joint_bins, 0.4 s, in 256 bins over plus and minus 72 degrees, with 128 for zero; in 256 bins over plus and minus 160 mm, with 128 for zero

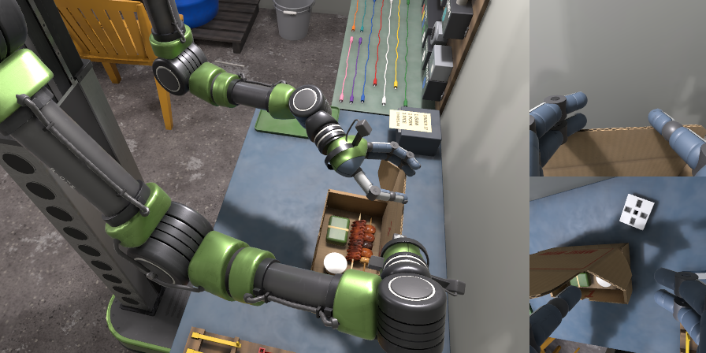R joints 11 26 83 60 -106 101, 616 -190 1027, 3 29 -96, -5 -96 -29, 71, tips 0 -45 146, 12 43 147, -12 43 146. L joints -18 -3 103 64 -39 36, 626 -11 1076, 95 -22 -20, -22 -98 3, 59, tips 0 39 145, 12 -38 146, -12 -38 147. Torso joints 728. Base. Camera 497 -505 1684, -17 59 -79, 97 23 -4

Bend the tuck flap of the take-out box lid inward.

128 128 127 128 128 128 145 128 128 128 128 128 128 128 128 128 125 120 130 133 133 121 120 128 128 128 128 128 128 128 128 128 128 128 128 128
